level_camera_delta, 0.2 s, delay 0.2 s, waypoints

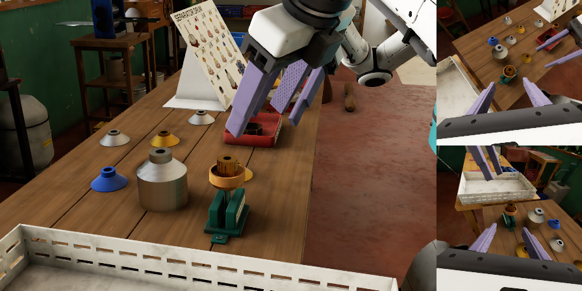R 97 265 752, -47 61 -64, -81 0 59, 72. L 52 199 562, -27 85 45, 72 -13 68, 78. Base. Camera 416, -1 40 92, 100 1 0

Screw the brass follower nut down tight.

R500500500500501500500 L504492493505500503503 B499500500
